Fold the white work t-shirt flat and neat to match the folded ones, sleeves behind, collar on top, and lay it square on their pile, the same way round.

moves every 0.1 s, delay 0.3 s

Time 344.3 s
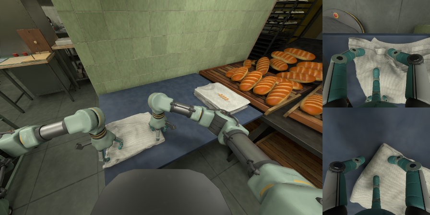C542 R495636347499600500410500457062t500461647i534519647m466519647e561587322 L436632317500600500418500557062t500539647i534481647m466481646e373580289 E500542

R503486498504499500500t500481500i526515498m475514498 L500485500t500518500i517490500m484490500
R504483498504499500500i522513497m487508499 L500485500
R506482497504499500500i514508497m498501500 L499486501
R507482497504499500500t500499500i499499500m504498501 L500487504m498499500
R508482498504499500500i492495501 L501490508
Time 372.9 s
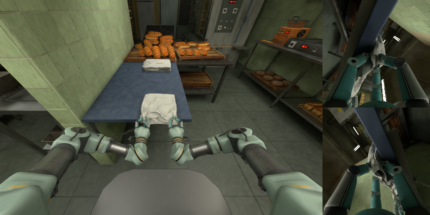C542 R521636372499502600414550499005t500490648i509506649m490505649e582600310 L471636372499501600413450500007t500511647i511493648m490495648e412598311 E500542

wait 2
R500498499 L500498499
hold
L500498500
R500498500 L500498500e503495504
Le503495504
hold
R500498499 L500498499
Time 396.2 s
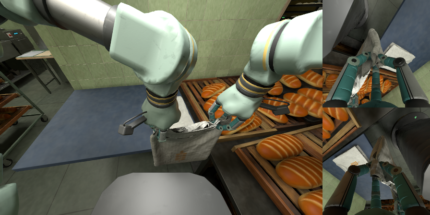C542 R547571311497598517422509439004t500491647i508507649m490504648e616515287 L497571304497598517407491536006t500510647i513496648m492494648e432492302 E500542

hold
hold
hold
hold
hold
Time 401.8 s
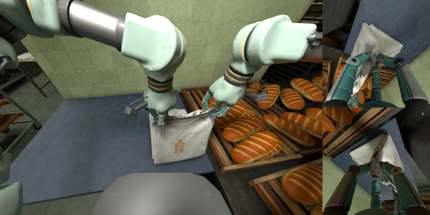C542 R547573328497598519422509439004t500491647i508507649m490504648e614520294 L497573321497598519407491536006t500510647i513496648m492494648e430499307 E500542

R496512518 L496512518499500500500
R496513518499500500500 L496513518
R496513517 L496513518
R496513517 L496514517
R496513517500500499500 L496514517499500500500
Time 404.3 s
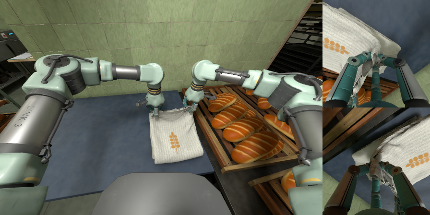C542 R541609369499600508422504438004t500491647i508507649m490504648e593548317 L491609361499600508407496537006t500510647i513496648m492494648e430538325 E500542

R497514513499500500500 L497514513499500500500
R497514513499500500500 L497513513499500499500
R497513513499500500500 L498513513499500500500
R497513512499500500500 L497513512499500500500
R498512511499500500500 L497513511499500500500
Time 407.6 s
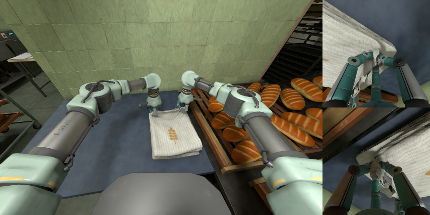C542 R538631389500600500422500438004t500491647i508507649m490504648e569563325 L488631381500600500407500537006t500510647i513496648m492494648e443559328 E500542

R499504503 L498504505
R499504503500500500500 L498504505500500500500
R500504502 L499504504
R500503502 L499504502
L498503501
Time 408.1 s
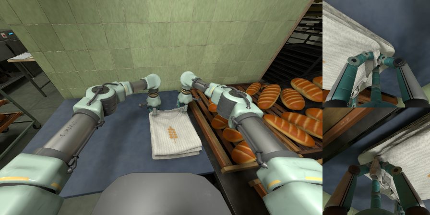C542 R537633391500600499422500438004t500491647i508507649m490504648e564565326 L487633384500600499407501537006t500510647i513496648m492494648e446561328 E500542

L498502500500500500500
hold
L499501499
hold
hold
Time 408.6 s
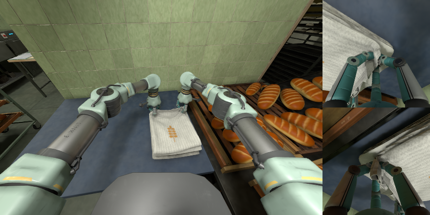C542 R537634393500600499422499438004t500491647i508508649m490504648e560566327 L487634386500600498407501537006t500510647i514496647m492495648e450563328 E500542

hold
R499499499t500512493i481486486m518491488 L499501500t500489493i482507489m517511488
R499499500t500499497i496494493m505499494 L498500501t500501497i494500495m503503494
R499498501t500484499i512504497m490508498 L498500502502500500500t500515499i507492499m487494498
R500498502501500500500t500480500i518508498m484512499 L498499502t500519500i512489500m482490499
R500497501502500500500t500479500i519509499m482513500 L499498502502500500500t500519501i513489501m481489500
R499496501t500490500i517508499m488508500 L499496502502500500500t500509500i512491500
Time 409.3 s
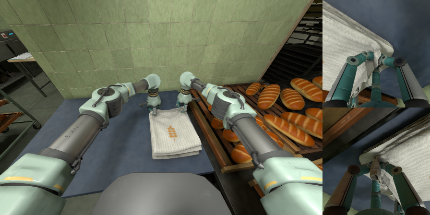C542 R537634393500600499422499438005t500490647i508507649m490503648e559566327 L487634386500600498407501537007t500511646i514496647m492495648e450563328 E500542

R499496500502500500500t500497500i506503500m496503500 L499496501502500501500t500502500i509493500m495497500
R499496500502500501500i501500500 L499496501502500501500i504497500m500500501
R499496500503500501500i498499501 L498497502502500500500i499501500m502501500
R500496501t500501500 L499497502503500500500i496503500
R499497501502500500500 L499497502t500499500i499501500m502501499
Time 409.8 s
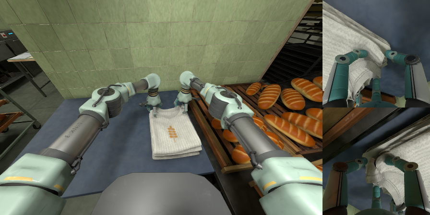C542 R537634395500600501422500438048t500469646i529517646m473516646e556566326 L487634388500600501407500537049t500531646i529482646m472484646e451563327 E500542

R499497501502500500500i499499500 L499497502502500500500t500493498i494504498m509505497
R499497500503500500500 L498497502502500500500t500488496i488507495m515508494
R500497500 L498498501503500500500t500488496i486508495m515508494
R500497499502500500500 L499498501t500494499i492505498m507504498
R499497499502500500500 L499498501502500501500t500499501i499501501m500500502
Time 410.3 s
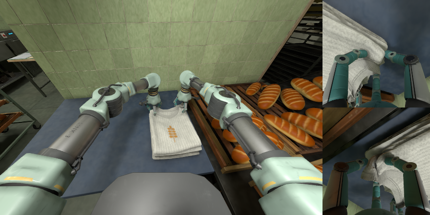C542 R537633397499600503422502438045t500470646i527516647m474516646e555566326 L487633390500600503407498537043t500529646i527484646m476486646e451562327 E500542

R499497500503500500500 L498498501502500501500t500502502i503498502m497498503
R500498501503500500500 L498498501503500501500i504498503m497498503
R499498501503500501500 L498497503504500500500t500501501m497499502
R499498502504500501500 L498497504504500500500i503499502m497499502
R499497503504500501500 L498498505504500500500t500508502i504498502m491495502
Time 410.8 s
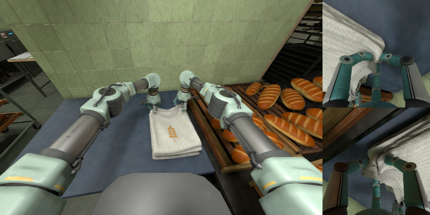C542 R536633399499600507422504438045t500470646i527515647m474516646e556565326 L486633392499600507407496537022t500519644i518489644m486492643e451562327 E500542

R499497504505500500500 L498498505504500501500t500510502i507496502m490494502
R498497504505500501500 L499498505505500501500i505497501
R498497505505500501500 L498498505505500501500
R499497505505500501500 L498497506505500500500i501499499m498499500
R498498505505500501500 L498497506505500501500
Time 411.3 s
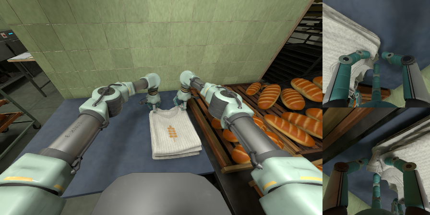C542 R536632402498599513422507438045t500470646i527515647m474516646e557565326 L486633396498599513407493537039t500527647i525486647m477487647e451562327 E500542

R499498506506500501500 L498498506506500501500
R499498506506500501500 L498498506506500501500
R499497505505500500500 L497498506506500500500
R498497505505500500500 L498497505505500500500
R498497504505500500500 L498498504504500501500
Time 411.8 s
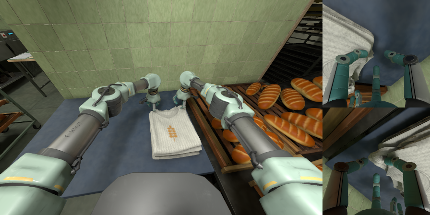C542 R535632407497598521421511439045t500470646i526515647m474516646e558566326 L485632400497598521407489536044t500530647i527484646m474485647e450562327 E500542

R498497503504500501500 L499497503504500501500
R499495501503500501500 L499495502
R500491499 L499491500502500500500
R500487498502500500500 L498487499502499500500e503493501
R500484497 L499485498
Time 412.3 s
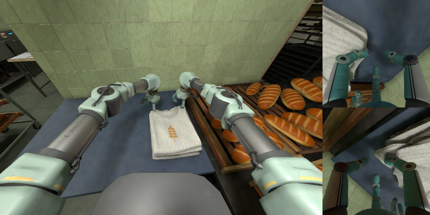C542 R535631411496596528421514440045t500470646i526515647m474516646e557566326 L485632403496596528407485535044t500530647i527484646m474485647e450562327 E500542

R500482496 L499482498501500500500
R500481496501500500500 L500482497
R500481495 L500480496
R500479494500500500500e501488501 L500479494
R501478491499500500500 L500479492499500500500
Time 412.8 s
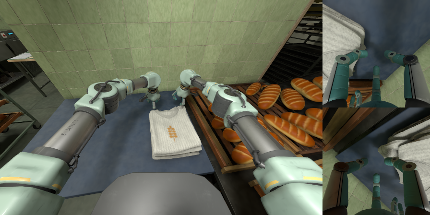C542 R535626412496595530421515440045t500470646i526515647m474516646e560563326 L484626404495595530407485534044t500530647i527484646m474485647e448557327 E500542

R501479489498500500500 L500479490498500500500
R501480488498500500500 L501480489498500499500
R501483489497500500500 L501482489498500499500
R501488491 L500489492
L499495496499500500500
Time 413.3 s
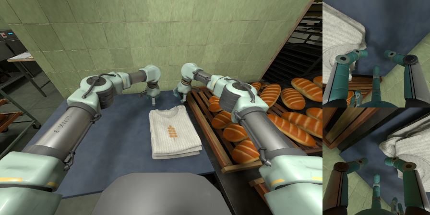C542 R535617410496595530421515440045t500470646i526515647m474516646e564557326 L485618402495596529407485534044t500530647i527484646m474485647e446552327 E500542

L499498498
hold
hold
hold
hold
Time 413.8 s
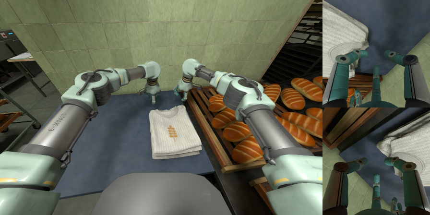C542 R535613407496596527421513440045t500470646i526515647m474516646e566554326 L485613400496596527407486535044t500530647i527484646m474485647e444549327 E500542

hold
R500499497 L499498497
hold
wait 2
R500494496t500495500i504502500m496502500 L499494497500499500500t500504500i503499501m497498500
R500489495500501500500t500487500i511507500m489506500 L498490495t500513500i510494501m489494500e501495499
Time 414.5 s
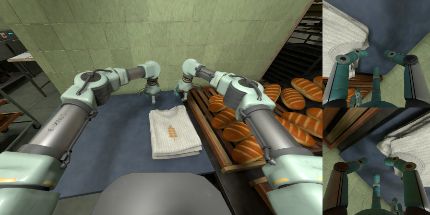C542 R535613407496596527421513440045t500470646i526515647m474516646e567554326 L485613399496596527407486535044t500530647i527484646m474485647e444549327 E500542

R500484493500502500500t500479500i518511500m482510500 L497486493500498499500t500520500i517490500m482490500e497492499
R500483491500502500500t500475500i522513500m478513500 L497485491500498499500t500525500i522487500m478487500e496490499
R500483490500503501500t500473500i524514500m476514500 L496484490500498499500t500527499i524486499m476486499
R500482489t500475500i525514500m475514500 L496483490500498500500t500527499i525486499m475486499
R501481487500503501500t500476499i522513499m478512499 L495483488500497499500t500523500i523487499m477487499
R501481485500503501500t500485500m486508499 L495482486500497499500t500514501
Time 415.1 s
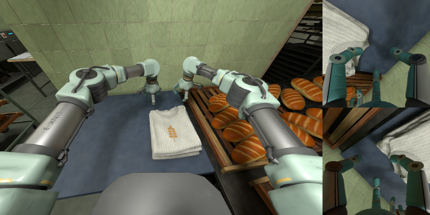C542 R535609405496596527420513441090t500446647i545526647m455526647e570551325 L484609397496596527406487533088t500553647i545474647m455474647e441544327 E500542

R502480483500503501500 L493482483500497499500t500507500
R501480481500503501500t500498500 L492482481500497499500t500504499
R501481478500503501500 L491483479500497499500t500502499
R501481476500503501500 L491483477500496499500
R502482474499503501500 L490483475500496499500
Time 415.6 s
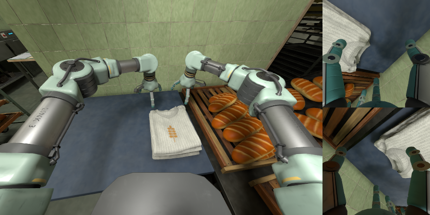C542 R536601399496596527417512445142t500418647i571541646m429541646e578545323 L482602392496596527405488529142t500580647i571459646m429459646e433537325 E500542

R502482472499504501500 L489484472500496499500
R502484470499504501500 L488485470500497499500
R502485468500503501500e517484490 L487486468500497499500
R502486465500503501500 L486487466500497499500
R502487463500503501500 L485488465500496499500
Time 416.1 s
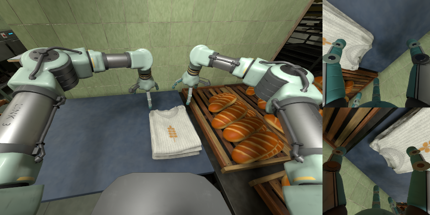C542 R537593388496596527414511450142t500418646i571541646m429541646e587538318 L477595381496596527403490523142t500582646i571459646m429459646e423529321 E500542

R503488461499504501500 L485490463499496499500
R503489461499504501500 L485491462499497499500e479484485
R503491460499503501500 L484492461499497499500
R503493459499503501500 L484492461500497499500
R503493458499503501500 L484493460500497499500
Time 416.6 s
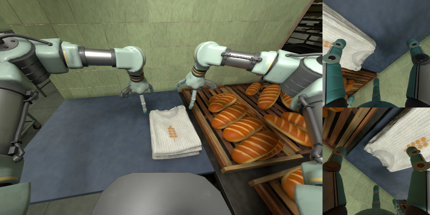C542 R538588374496596528412510454142t500418646i571541646m429541646e595532313 L471590367496596528402491518142t500582646i571459646m429459646e413523316 E500542

R503494459499503500500 L484494460500497500500
R503495460500503500500 L484496461500497500500
R502496461 L484497463499497500500
R502497462499501501500 L485497464
R502498464 L486497466
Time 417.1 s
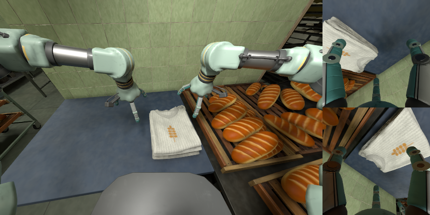C542 R539585356496596528409508459142t500418646i571541646m429541646e604527306 L464587350496596528401492513142t500582646i571459646m429459646e402516308 E500542

R503498468 L488498469500500500500
R502498472 L489499473
R501498482 L493499482
R500499491
hold
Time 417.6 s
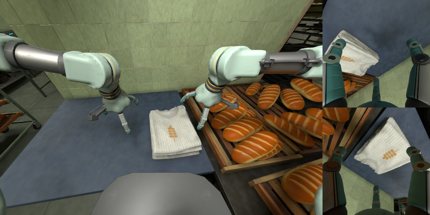C542 R540584339496596527408507461142t500418646i571541646m429541646e609523300 L457586334496596527401493510142t500582646i571459646m429459646e394512300 E500542

hold
hold
hold
hold
hold
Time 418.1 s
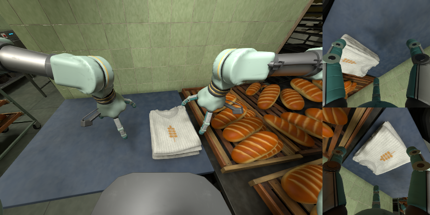C542 R541584335496596527408507461142t500418646i571541646m429541646e610522298 L456586330496596527401493510142t500582646i571459646m429459646e392511298 E500542

R500499500
R500499500
hold
hold
hold
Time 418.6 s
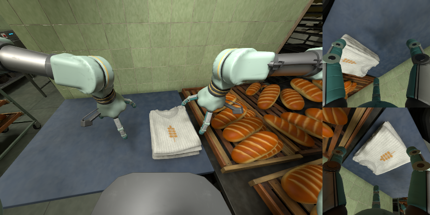C542 R541584335496596527408507461142t500418646i571541646m429541646e610522299 L456586330496596527401493510142t500582646i571459646m429459646e392511298 E500542

hold
hold
hold
hold
hold
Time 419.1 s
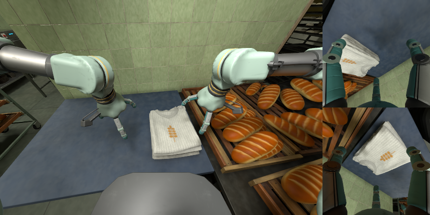C542 R541584335496596527408507461142t500418646i571541646m429541646e610522299 L456586330496596527401493510142t500582646i571459646m429459646e392511298 E500542

hold
hold
hold
hold
hold
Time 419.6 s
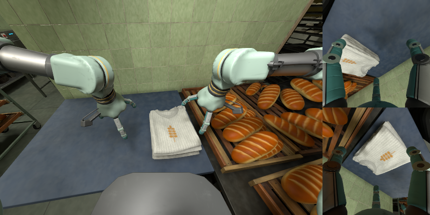C542 R541584335496596527408507461142t500418646i571541646m429541646e610522299 L456586330496596527401493510142t500582646i571459646m429459646e392511298 E500542

done
